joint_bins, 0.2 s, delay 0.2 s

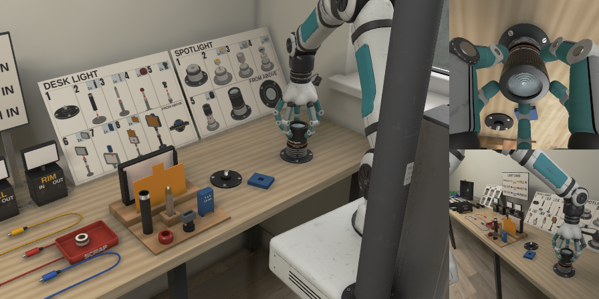R joints 23 31 94 0 55 -166, 585 -219 93, 0 0 -100, -80 60 0, 70, tips 0 -43 146, 41 -13 146, 25 35 146, -25 35 147, -40 -13 146. Torso joints 557. Base. Camera -423 683 753, 74 -47 -48, -55 -84 -2

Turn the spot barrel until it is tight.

128 128 128 128 128 129 87 128 131 128 126 129 128 126 126 128 128 128 128 129 128 128 128 128 128 128
